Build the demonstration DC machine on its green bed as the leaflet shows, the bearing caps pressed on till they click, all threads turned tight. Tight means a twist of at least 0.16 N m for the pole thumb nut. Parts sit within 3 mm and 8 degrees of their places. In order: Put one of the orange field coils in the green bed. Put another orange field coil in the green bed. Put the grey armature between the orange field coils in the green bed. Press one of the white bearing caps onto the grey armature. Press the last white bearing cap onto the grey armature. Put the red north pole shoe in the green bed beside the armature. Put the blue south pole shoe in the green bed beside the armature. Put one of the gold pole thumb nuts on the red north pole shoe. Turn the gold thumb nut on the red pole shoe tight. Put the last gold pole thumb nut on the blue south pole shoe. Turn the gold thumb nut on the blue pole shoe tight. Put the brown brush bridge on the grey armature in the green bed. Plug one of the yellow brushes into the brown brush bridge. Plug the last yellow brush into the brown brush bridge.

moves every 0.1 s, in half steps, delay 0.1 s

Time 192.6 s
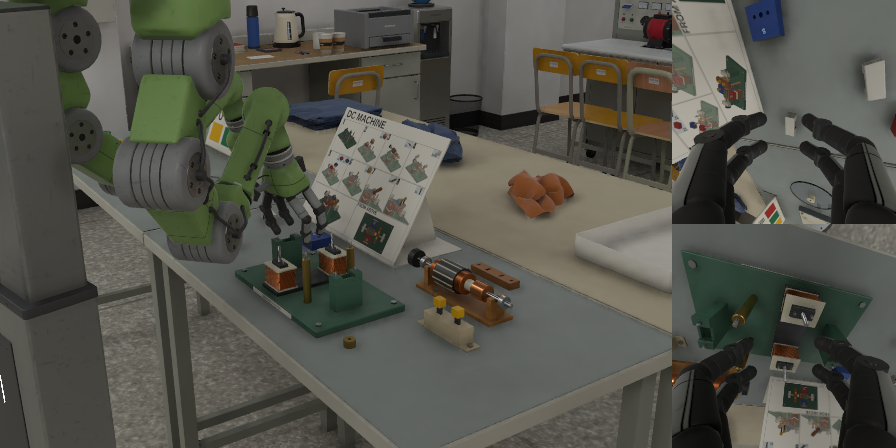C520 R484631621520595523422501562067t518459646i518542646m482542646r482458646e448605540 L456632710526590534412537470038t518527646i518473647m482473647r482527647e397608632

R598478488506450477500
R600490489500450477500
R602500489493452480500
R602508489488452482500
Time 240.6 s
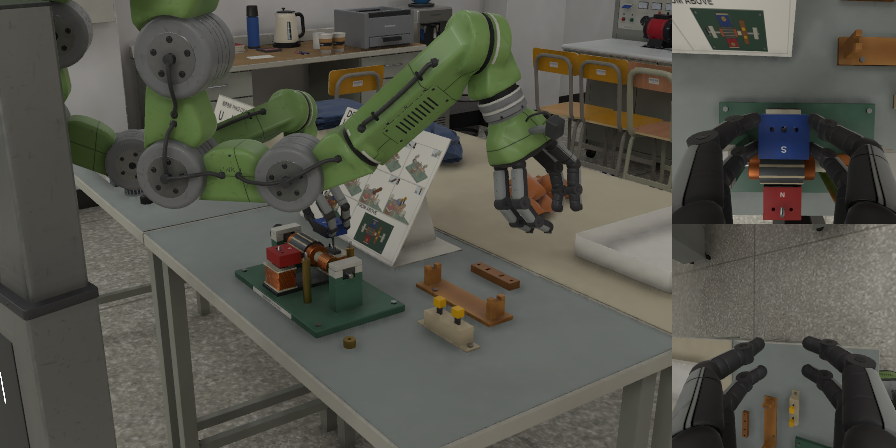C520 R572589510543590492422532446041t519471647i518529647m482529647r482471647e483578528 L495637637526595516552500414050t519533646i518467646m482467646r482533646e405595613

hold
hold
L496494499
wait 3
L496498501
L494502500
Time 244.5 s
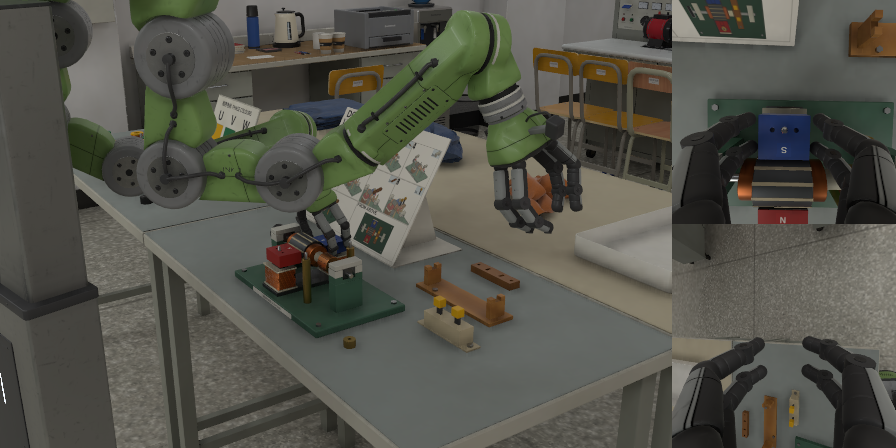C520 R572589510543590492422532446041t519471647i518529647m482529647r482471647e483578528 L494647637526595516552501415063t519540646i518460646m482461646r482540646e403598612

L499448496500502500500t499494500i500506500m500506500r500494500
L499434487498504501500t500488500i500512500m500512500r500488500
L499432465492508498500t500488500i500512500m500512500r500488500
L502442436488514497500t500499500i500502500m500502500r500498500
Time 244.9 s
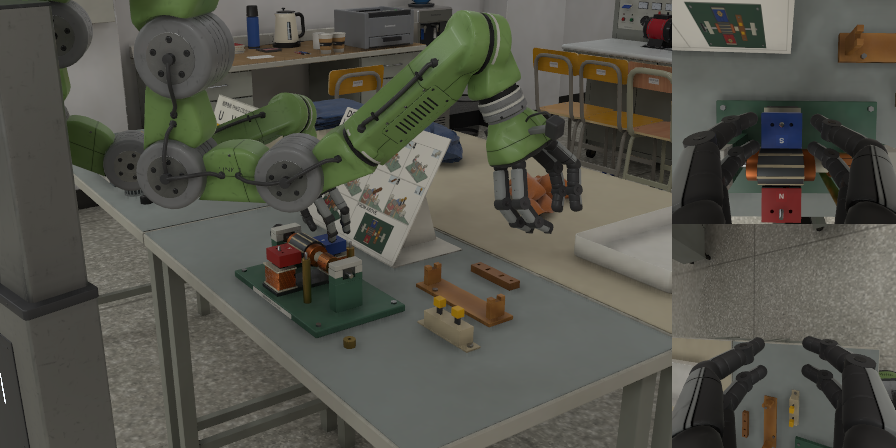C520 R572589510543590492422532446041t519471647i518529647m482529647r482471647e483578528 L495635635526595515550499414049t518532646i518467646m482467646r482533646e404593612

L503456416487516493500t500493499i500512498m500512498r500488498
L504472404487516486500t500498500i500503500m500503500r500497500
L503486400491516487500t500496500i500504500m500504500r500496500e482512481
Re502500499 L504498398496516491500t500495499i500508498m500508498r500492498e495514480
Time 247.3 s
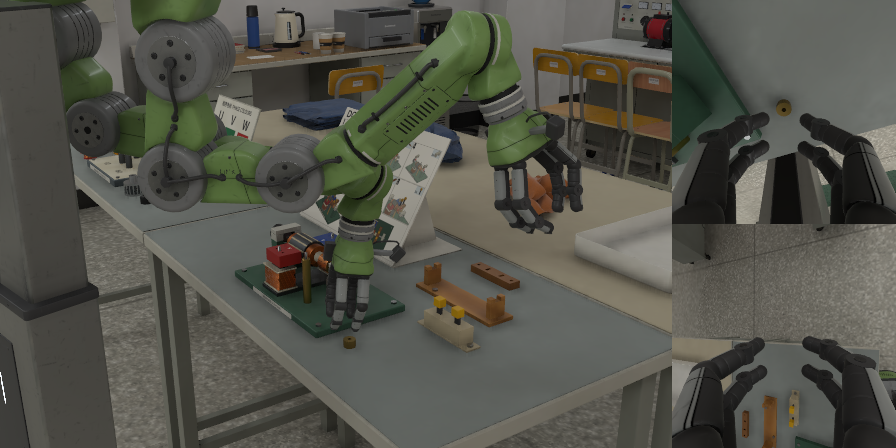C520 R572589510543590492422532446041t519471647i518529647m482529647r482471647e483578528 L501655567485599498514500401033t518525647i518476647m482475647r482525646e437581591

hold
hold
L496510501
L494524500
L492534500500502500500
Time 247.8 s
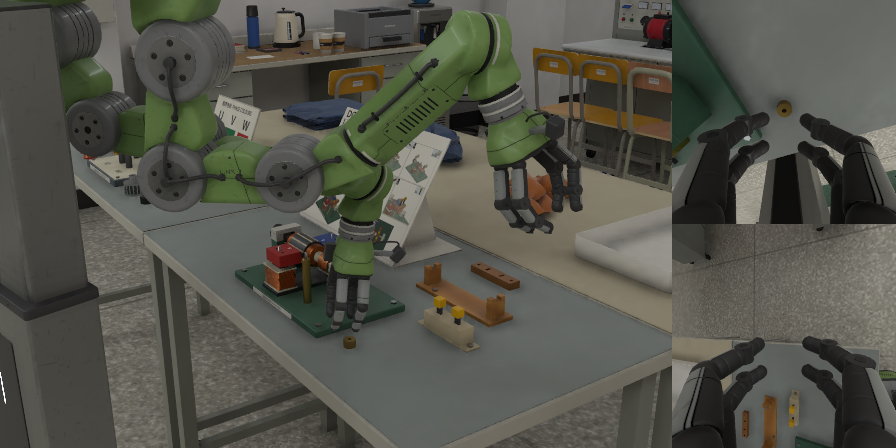C520 R572589510543590492422532446041t519471647i518529647m482529647r482471647e483578528 L500657568485599498514500401033t518525647i518476647m482475647r482525646e437582591

L490536499t500497500i500504500m500503500r500498500
L490532499t500491500i500509500m500509500r500492500
L494522500t500488500i500512500m500512500r500488500
L496512501t500495500i500506500m500511500r500489500
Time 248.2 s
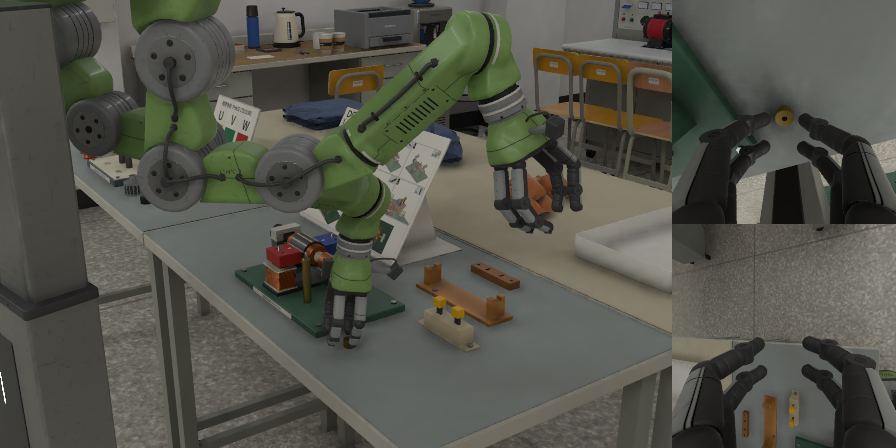C520 R572589510543590492422532446041t519471647i518529647m482529647r482471647e483578528 L499664567484599498513500401023t518519647i518481647m482480647r482521647e437584590

Lm500506500r500495500
Lt500496499i500506498m500503499r500498499
Lt500490496i500513495m500509495r500492496
Lt500485494i500520492m500515492r500485493
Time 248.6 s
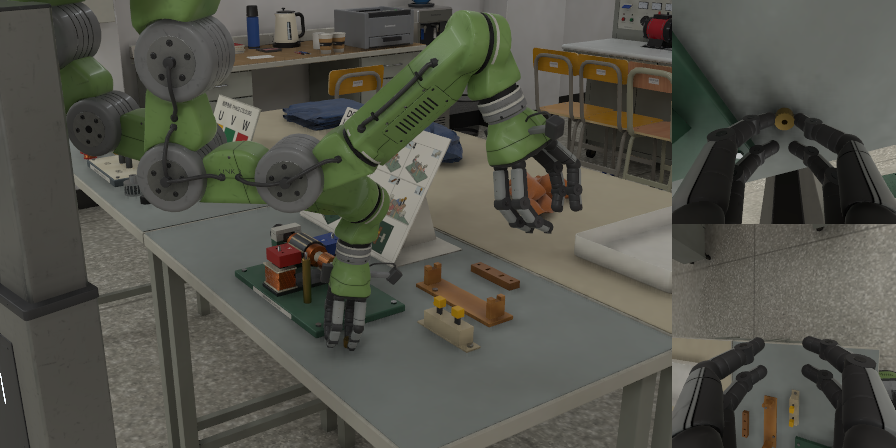C520 R572589510543590492422532446041t519471647i518529647m482529647r482471647e483578528 L499665567485599498514500401017t518516647i518484647m482488646r482513646e437585590

Lt500484493i500522490m500516492r500484492
Lt500485494m500511495r500489495
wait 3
L496498499
hold
hold
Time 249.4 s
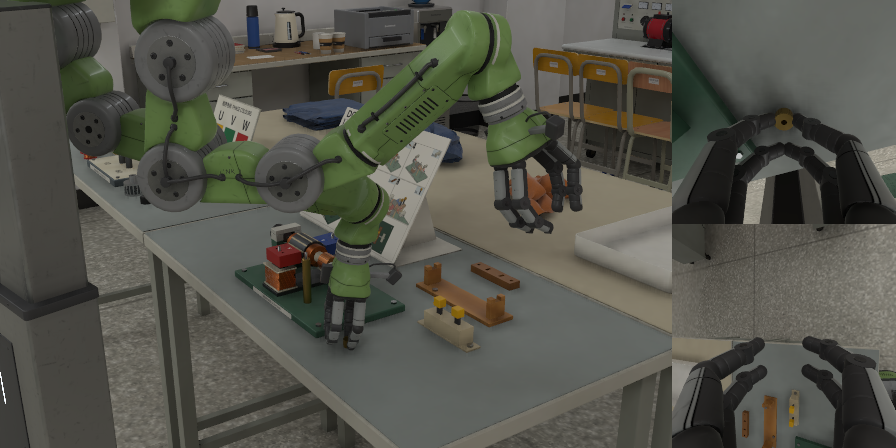C520 R572589510543590492422532446041t519471647i518529647m482529647r482471647e483578528 L499665567485599498514500401015t518515647i518484647m482495643r482507643e436585590

L496500501
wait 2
L495480505e495500503
L491458510500500498500e482502508
L484442523500500485500
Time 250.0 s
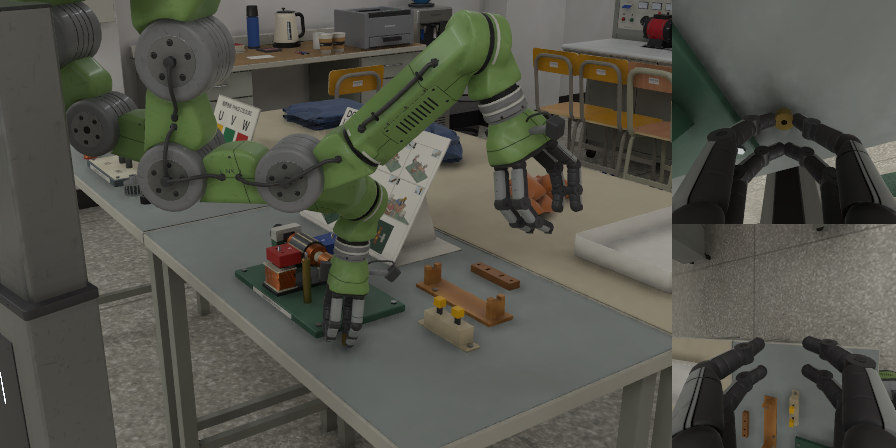C520 R572589510543590492422532446041t519471647i518529647m482529647r482471647e483578528 L498661568485599498513500401015t518515647i518484647m482495643r482507643e434585591

L472436536498500475500
L462432550498502467500e395538539
L458432559498502460500e384544542
L456438567499502463500e388534541
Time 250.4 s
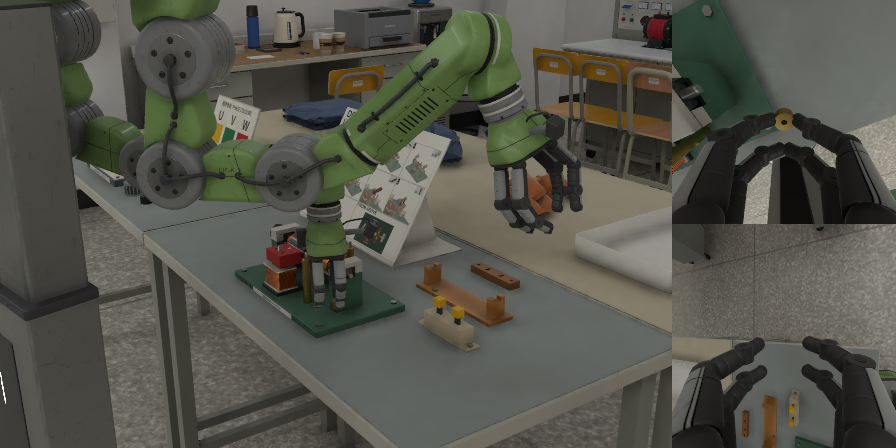C520 R571589510543590492422532446041t519471647i518529647m482529647r482471647e483578528 L492647578510599496512495401015t518515647i518484647m482495643r482507643e411593599

L454442575500502475500e410516535
Re506506500 L450450582e435502529
L449460586501502502500
L448468590502502517500
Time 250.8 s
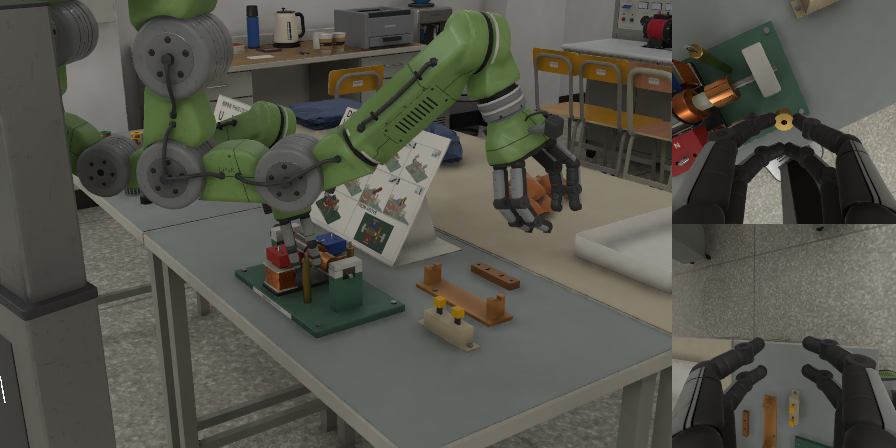C520 R572589510543590492422532447041t519471647i518529647m482529647r482471647e484579528 L481636596521598496510494401015t518515647i518484647m482495643r482507643e394595606

L447478594505502536500
L449490592505502547500e542456515
L452502589505504545500
L461512572504502532500
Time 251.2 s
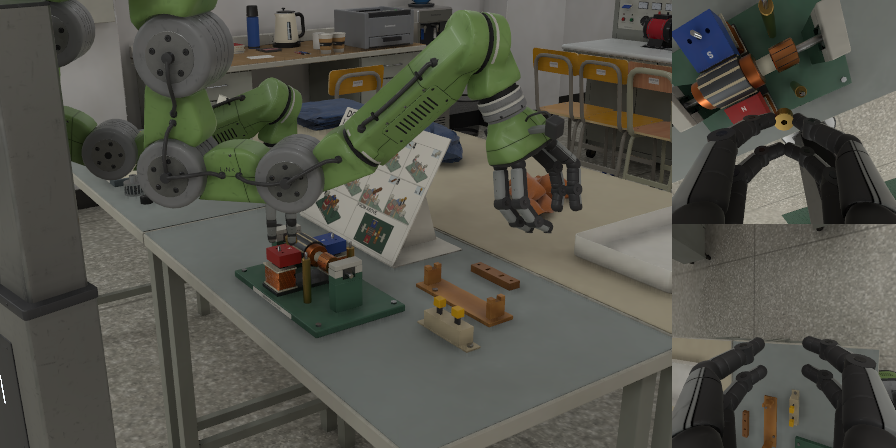C520 R572589510543590492422532446041t519471647i518529647m482529647r482471647e484578528 L470633615492600498509499400015t518515647i518484647m482495643r482507643e399587609

L472522546502500517500
L483520525
L491512510
L496502501502500500500
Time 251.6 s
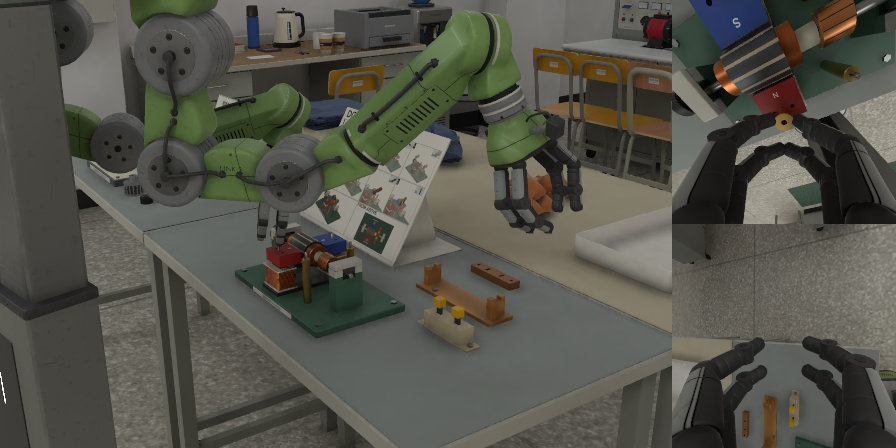C520 R572589510543590492422532446041t519471647i518529647m482529647r482471647e484578528 L466637622485599498509500400015t518515647i518484647m482495643r482507643e400587611

hold
hold
hold
L498502501
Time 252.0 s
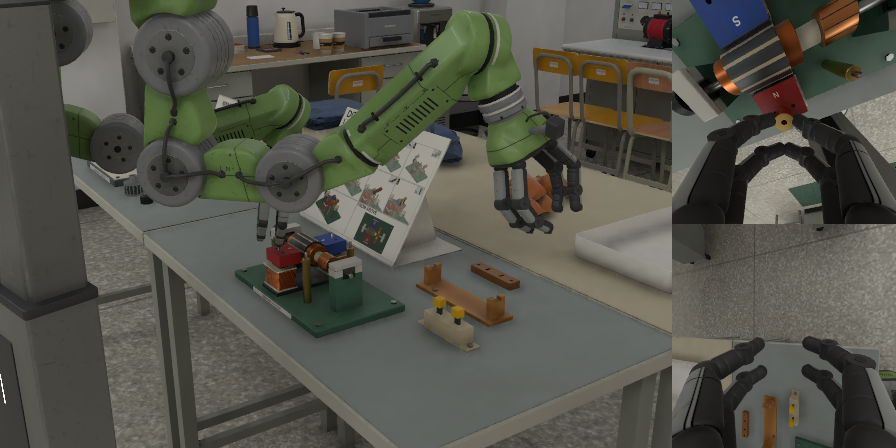C520 R572589510543590492422532446041t519471647i518529647m482529647r482471647e484578528 L466637622484599499509500400015t518515647i518484647m482495643r482507643e400587611

L498504501
L498504501
L498506500
L498508500
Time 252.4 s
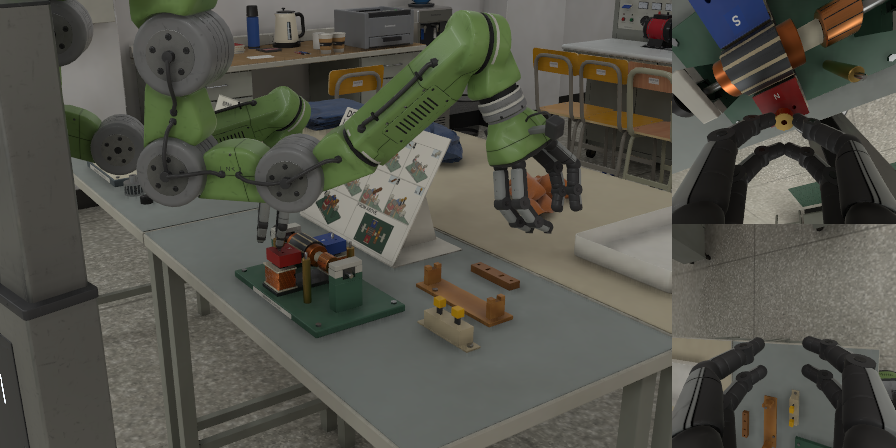C520 R572589510543590492422532446041t519471647i518529647m482529647r482471647e484578528 L466639622484599499509500400015t518515647i518484647m482495643r482507643e400587611

L498508500
hold
hold
hold
L499500506500548500500
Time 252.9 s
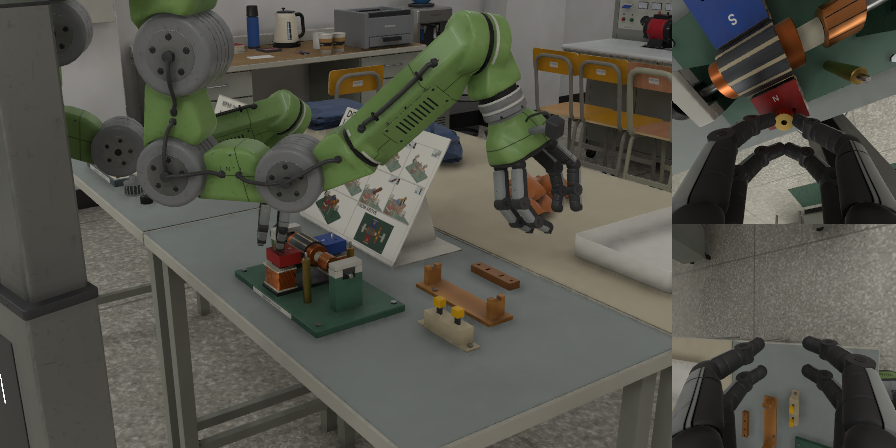C520 R572589510543590492422532446041t519471647i518529647m482529647r482471647e484578528 L466640622484599499509500400015t518515647i518484647m482495643r482507643e400588611

L499500512500594500500e497514495
L500500515500610500500e493512496
L503500513500612500500e489512495
L506498510500614500500
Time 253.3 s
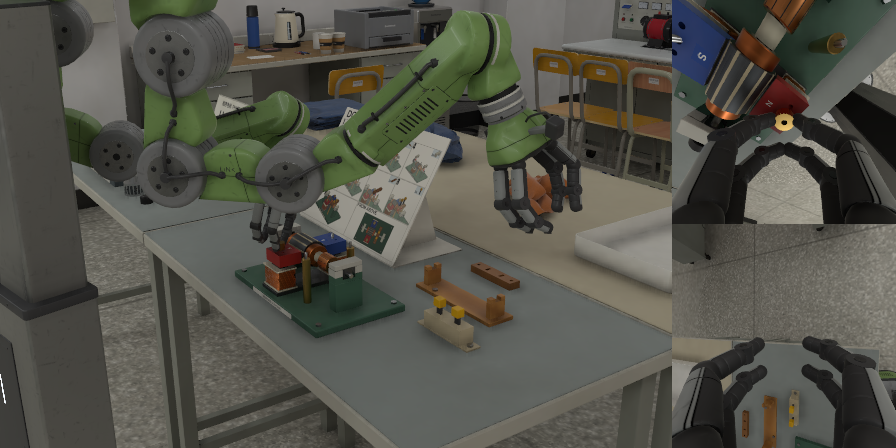C520 R572589510543590492422532447041t519471647i518529647m482529647r482471647e484579528 L466640624487599509446500416015t518515647i518484647m482495643r482507643e398591610

L508498508500612500500
L511500507500612500500
L511500505500612500500
L510500501500612500500
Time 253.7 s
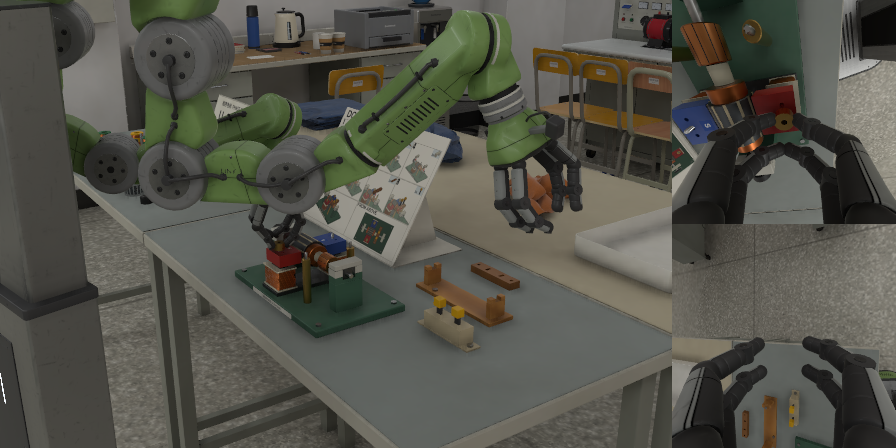C520 R572589510543590492422532446041t519471647i518529647m482529647r482471647e484579528 L469640626496599515403500475015t519515647i518485647m482495643r482507643e396597609

L511500499500612500500
L509500496500612500500
L508500494500612500500
L506498491500612500500
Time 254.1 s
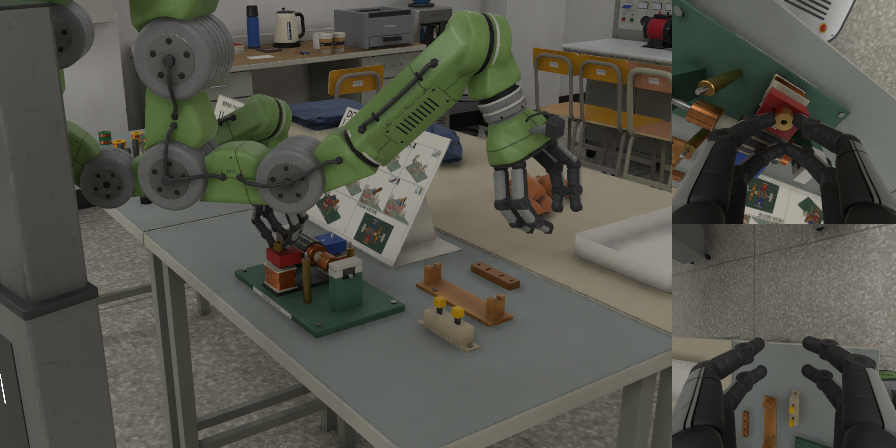C520 R572589510543590492422532446041t519471647i518529647m482529647r482471647e484579528 L472640626510599512423500564015t519515647i518484647m482495643r482507643e393604609

L503498488500614500500
L501500488500612500500
L499500487500612500500
L495500488500612500500
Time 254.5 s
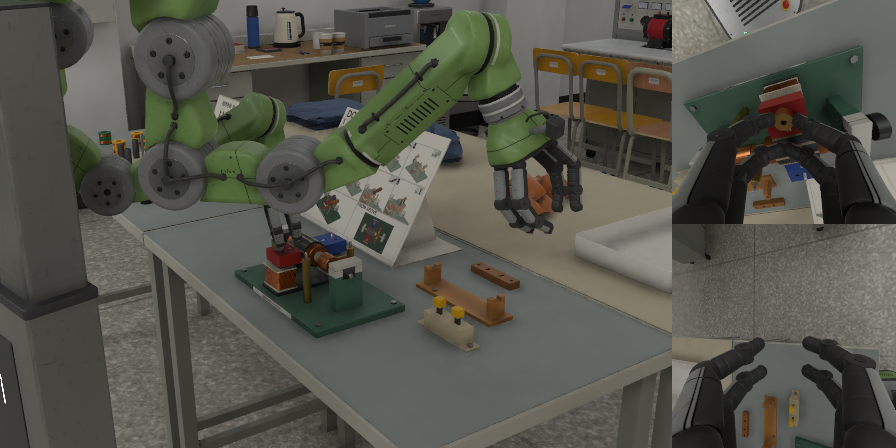C520 R572589510543590492422532446041t519471647i518529647m482529647r482471647e484579528 L474640623515599500497500600015t518515647i518484647m482495643r482507643e394607610

L493498488500612500500
L490500489500614500500
L488500491500614500500
L487498495500612500500
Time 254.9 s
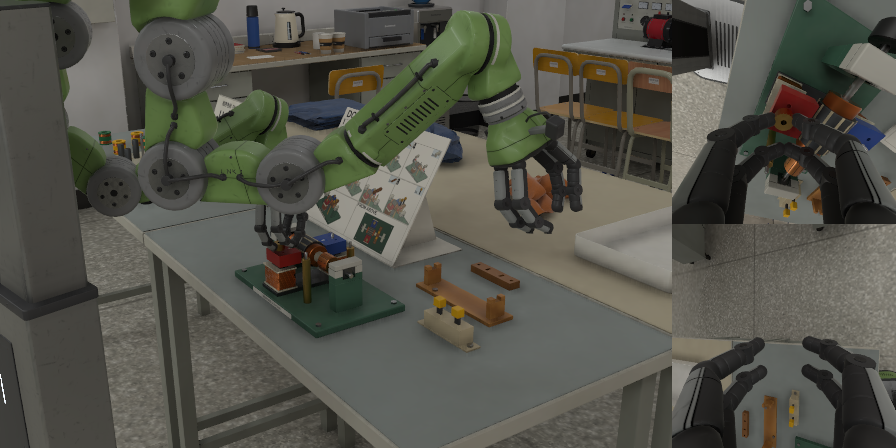C520 R572589510543590492422532446041t519471647i518529647m482529647r482471647e484579528 L473640619510599488574500568015t518514647i518484647m482495643r482507643e397607612

L485498496500610500500
L484500500500612500500
L485500502500612500500t500489496i500516494m500507497r500492497
L484498504500612500500t500496499i500506499m500502499r500497499
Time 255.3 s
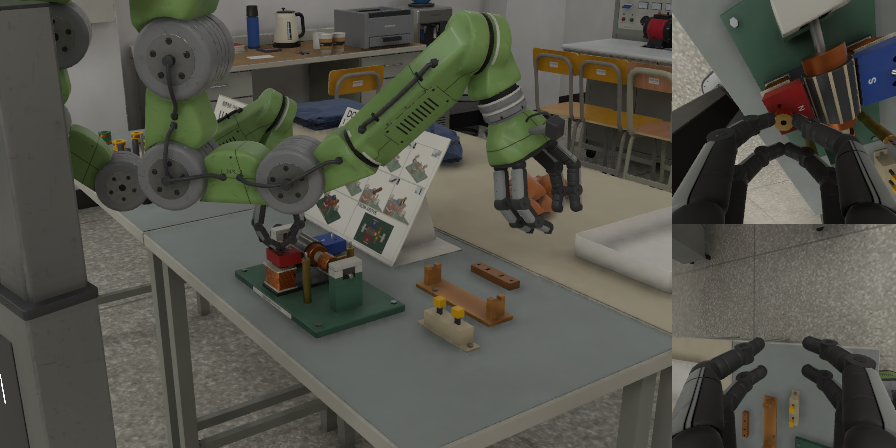C520 R572589510543590492422532446041t519471647i518529647m482529647r482471647e484579528 L470640618498599484599500490015t518514647i518484647m482495643r482507643e400602612

L486498507500606500500t500501500i500499500m500499500r500501500
L490500506500566500500t500501500m500499500r500501500e504474499
Lt500502500i500498500m500499500r500502500e500488498
Lt500502500i500498500m500498500r500502500
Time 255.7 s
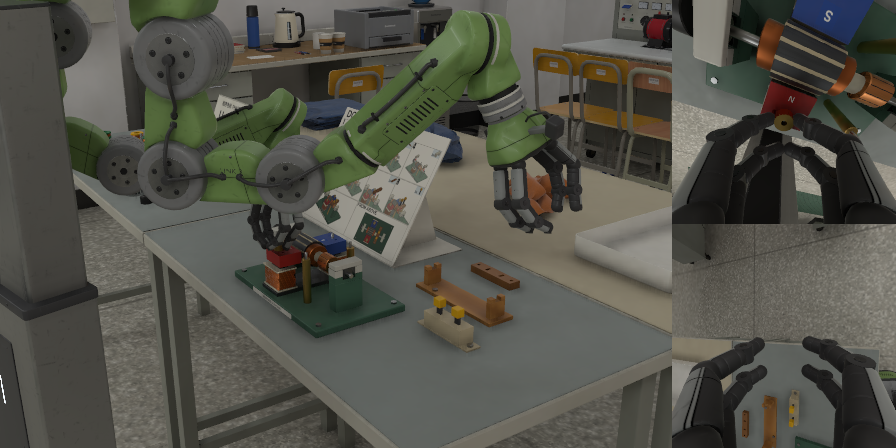C520 R572589510543590492422532446041t519471647i518529647m482529647r482471647e484578528 L468640619489599488577500436018t518517647i518482647m482493643r482508644e401597612

Lt500505500i500495500m500492501r500507501
Lt500505499m500489502r500510502
L499498498500490500500t500503499i500498499m500489502r500510502
L501496494500448498500m500492502
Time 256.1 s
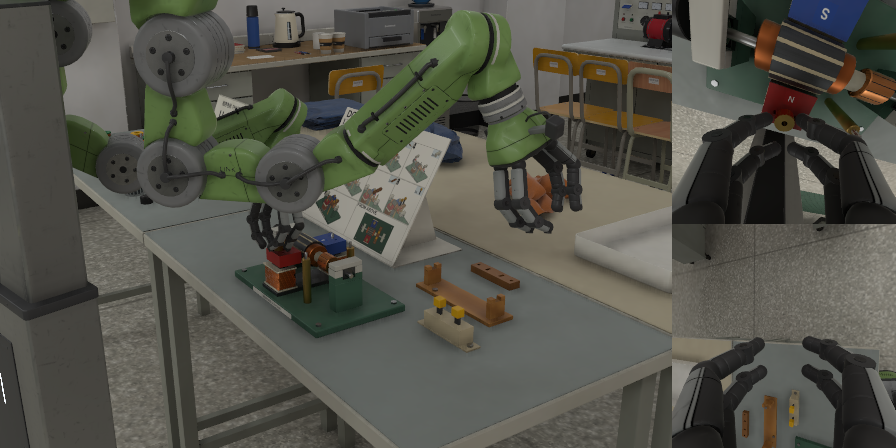C520 R572589510543590492422532446041t519471647i518529647m482529647r482471647e484578528 L467640619489599488576500436028t518522647i518478647m482486644r482515645e400596612

L504496493500406498500m500495501r500505501
L508496494500388500500m500497501
L511496499500386500500m500498501
L512500503500386500500
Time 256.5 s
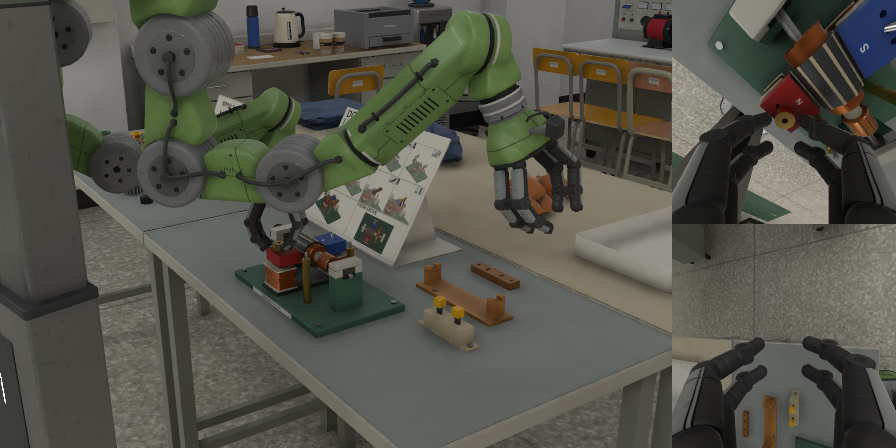C520 R572589510543590492422532446041t519471647i518529647m482529647r482471647e484578528 L470640618499599484600500499028t518522646i518478646m482479646r482521646e396596611

L513500505500386498500
L513498507500386498500
L510498511500386500500
L505500512498386500500
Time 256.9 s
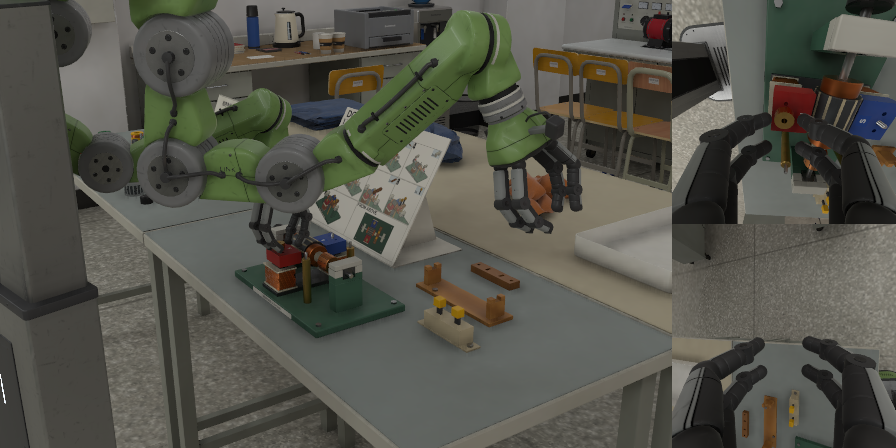C520 R572589510543590492422532446041t519471647i518529647m482529647r482471647e484578528 L473640619512599490565500576028t518522646i518478646m482478647r482522646e392595610

L501500513500386498500
L498498514500386500500
L496498515500386500500
L494498515500386500500e502494499
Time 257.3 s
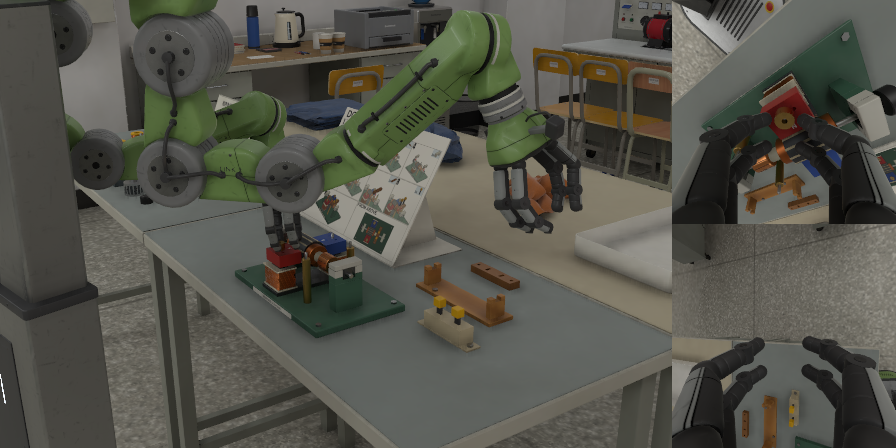C520 R572589510543590492422532446041t519471647i518529647m482529647r482471647e484578528 L474640623515599502484500599028t518522646i518478646m482478647r482522646e390592609

L490500514500386500500e509502498
L487500511500384500500e511500499
L485498509500384498500e515496500
L484498506500384500500e516496500
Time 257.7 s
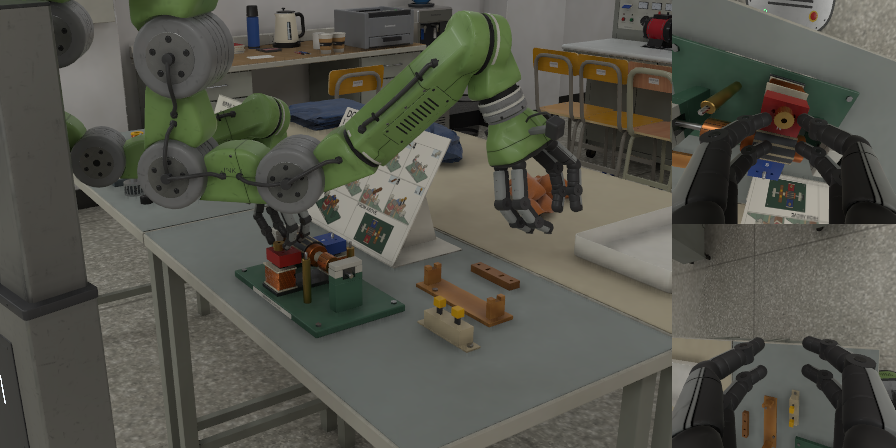C520 R572589510543590492422532446041t519471647i518529647m482529647r482471647e484578528 L472640626508599514414500551028t518522646i518478646m482478647r482522646e392592609

L483500502498384500500
L482500499500386500500e518488501
L482498497500386500500e520492503
Re500500500 L485498494500384500500e520490503
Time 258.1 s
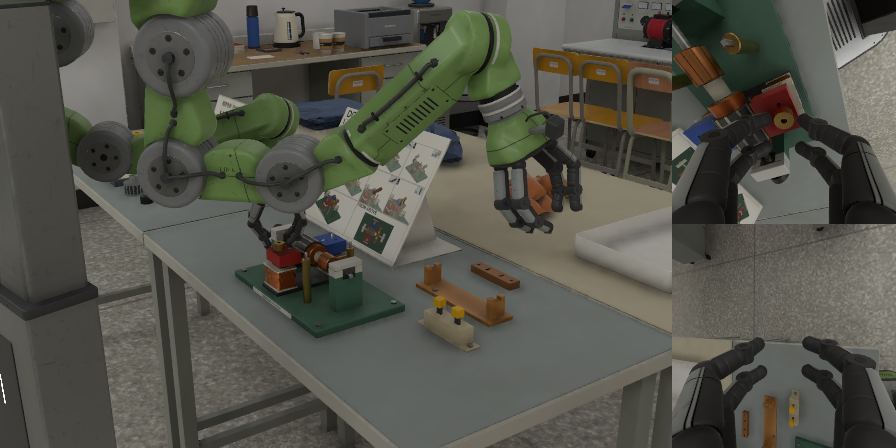C520 R572589510543590492422532446041t519471647i518529647m482529647r482471647e484578528 L468640626495599515405500468028t518522646i518478646m482478647r482522646e396590609

L486498490500384500500t500498500i500503500m500503500r500498500
L487500488500386500500t500492500i500508500m500505500r500492500e513488505
L491500487500386498500t500490500i500510500m500505500r500490500e509500504
L495502486500384498500t500496500i500504500m500505500r500496500e507500506
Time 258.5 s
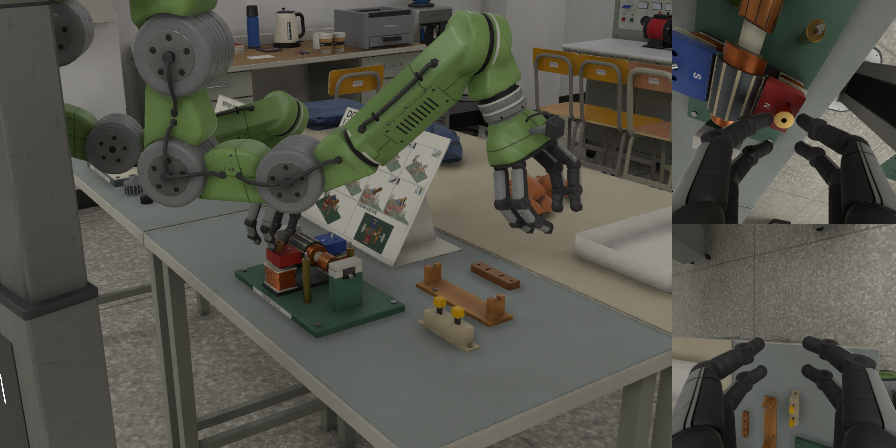C520 R572590510543590492422532446041t519471647i518529647m482529647r482471647e484579528 L466640624485599506463500407019t518517646i518482647m482481647r482518646e399587610

Re500500500 L498500485500394500500t500501500i500499500m500505500r500496500e503488505
L496502493500438500500t500498499i500502499m500503500r500501500
L498502500500492500500t500492497i500511496m500507497r500492497
L498500508500552500500t500487495i500519493m500513494r500486494
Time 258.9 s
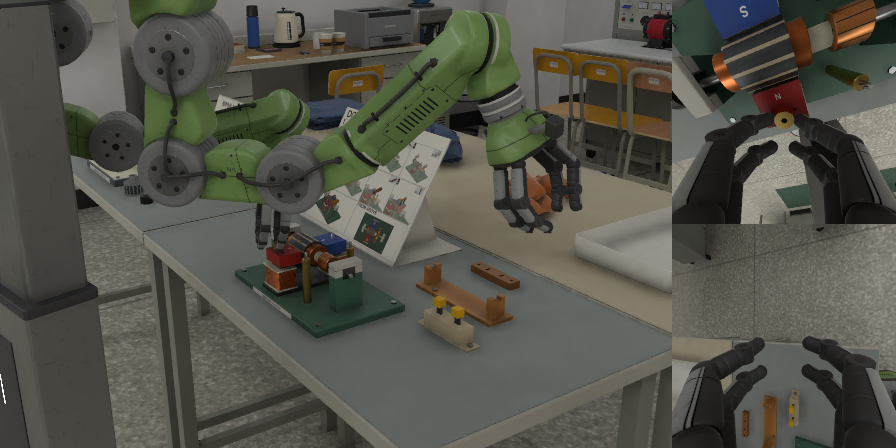C520 R572589510543590492422532446041t519471647i518529647m482529647r482471647e484579528 L465640621485599497522500402019t518518647i518482647m482486647r482514646e399586611

L498498514500596500500t500488496i500517494m500511495r500487495
L500498515500614500500t500490497i500514495m500505498r500495498
L505498514500618500500t500489496i500515494m500504498r500495498
L507498512500620500500t500488495i500517493m500506497r500493497
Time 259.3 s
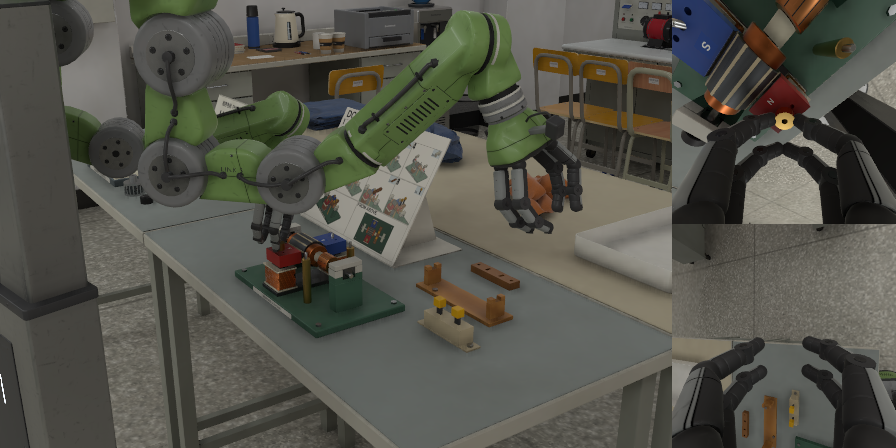C520 R572589510543590492422532446041t519471647i518529647m482529647r482471647e484579528 L466640624486599507453500412016t518516647i518484647m482493643r482506643e399591610

L510498511500620500500t500486494i500519492m500508496r500492496
L513500507500620500500t500485494i500521491m500510495r500490495
L514498503500618500500
L513498499500618500500
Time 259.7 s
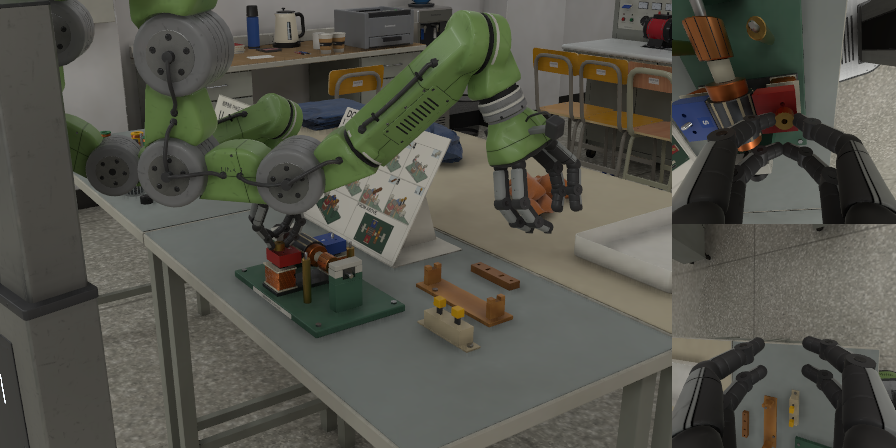C520 R572589510543590492422532446041t519471647i518529647m482529647r482471647e484579528 L469640627497599515402500482015t518516647i518484647m482493643r482505643e396600609

L513500497500618500500
L512498493500618500500
Re500498500 L509498490500620500500e495532503
L507500487500620500500
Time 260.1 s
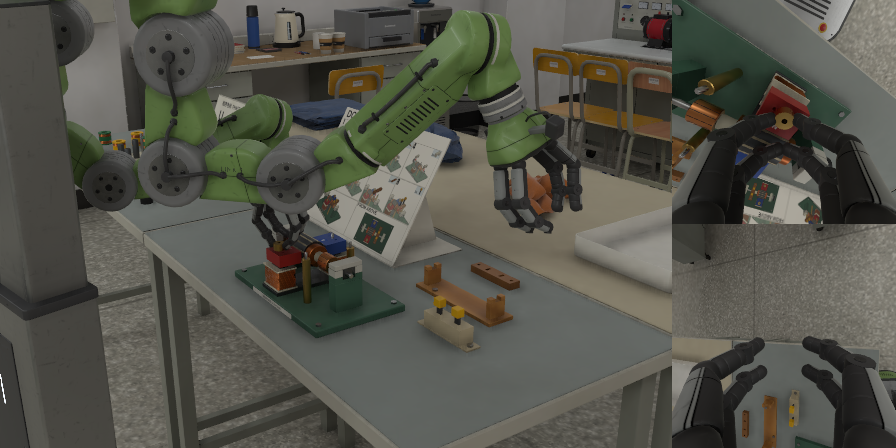C520 R572589510543590492422532446041t519471647i518529647m482529647r482471647e484579528 L473640625510599512424500565015t519516647i518484647m482493643r482505643e394606609

L503498486500618500500
L500498484500618500500
L498500485500618500500
L494500484500618500500
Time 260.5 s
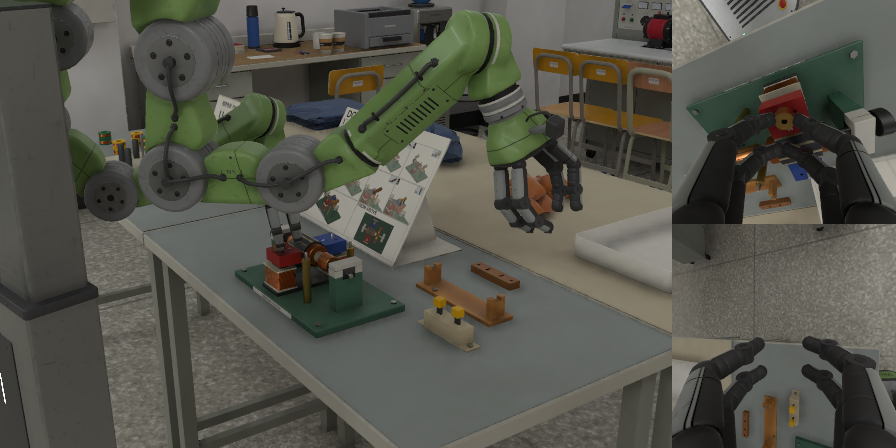C520 R572589510543590492422532446041t519471647i518529647m482529647r482471647e484578528 L474640622516599499504500600015t519515647i518484647m482493643r482505643e395609610

L489498485500618500500
L487500488500620500500
L486500490500618500500
L483498494500618500500
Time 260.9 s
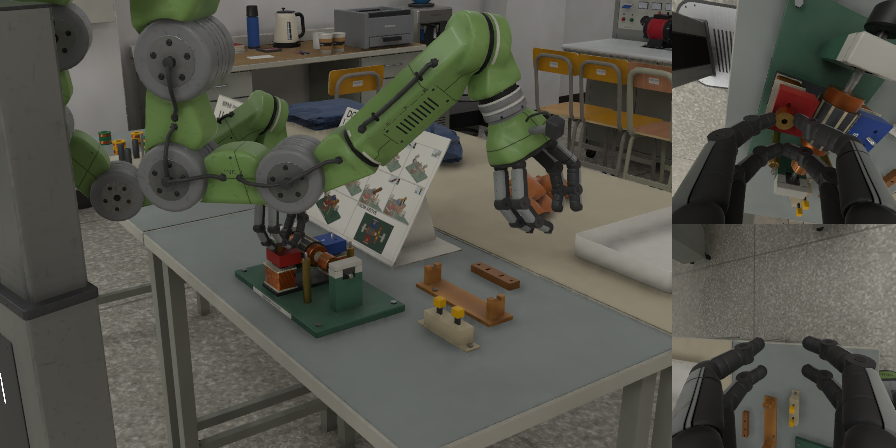C520 R572589510543590492422532446041t519471647i518529647m482529647r482471647e484578528 L472640619509599487581500559015t519515647i518484647m482493643r482505643e398609612

L482498497500618500500
L482500499500618500500
L481500503500618498500t500490496i501515494m500507497r500493497
L482498508500618498500t500497499i500504499m500502499r500498499
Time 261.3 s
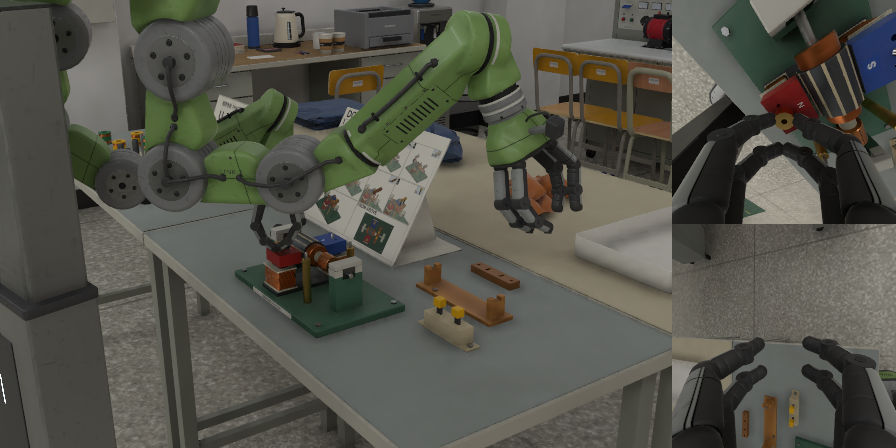C520 R572589510543590492422532446041t519471647i518529647m482529647r482471647e484578528 L469640618496599485596500474015t519515647i518484647m482493643r482505643e399601612

L485498509500606500500t500501500i500499500m500499500r500501500
L490500506500564500500t500501500i500498500m500499500r500501500
Lt500501500i500498500m500498500r500502500
Lt500502500i500498500m500498500r500502500
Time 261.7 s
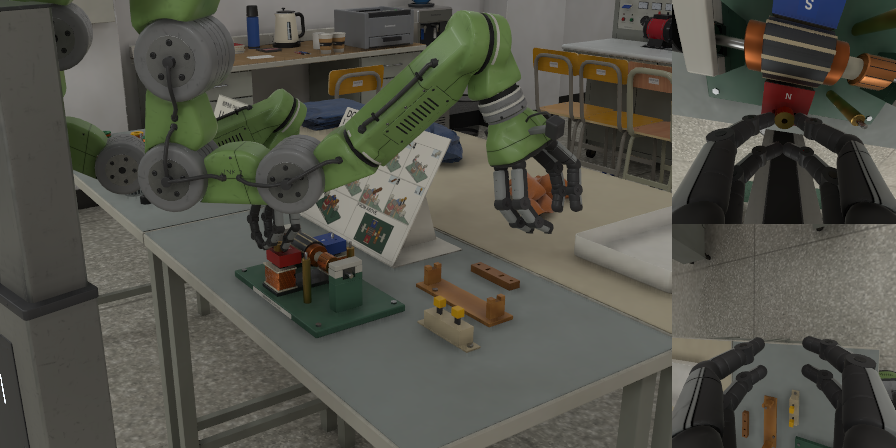C520 R572589510543590492422532446041t519471647i518529647m482529647r482471647e484578528 L466640619488599490564500423019t519518647i518482647m482492643r482506643e400597612

L498498500500500500500t500506500i500495500m500493501r500509501
Lm500490502r500511502
Lt500502500i500497500m500490503r500511503
Lm500493502r500508502
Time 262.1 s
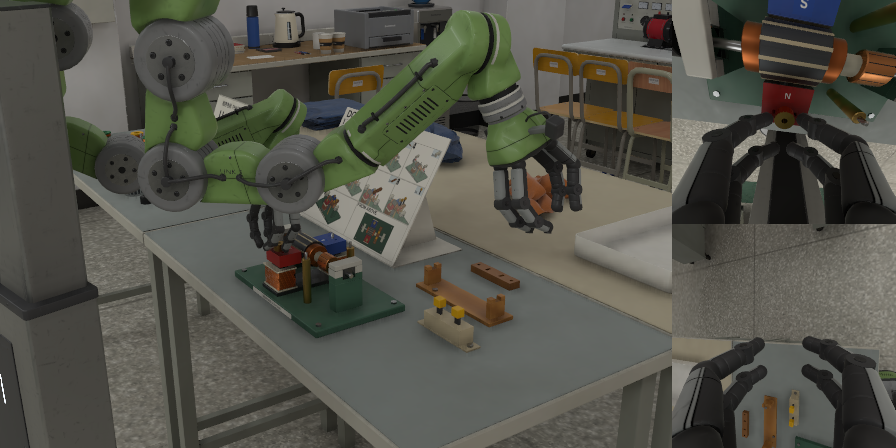C520 R572589510543590492422532446041t519471647i518529647m482529647r482471647e484578528 L466640619488599490563500423029t519523647i518478647m482484645r482515644e400596612

L500498498500464500500m500496501
L506496493502416500500r500503501
L510496492502390500500
L512498495500384498500m500499500
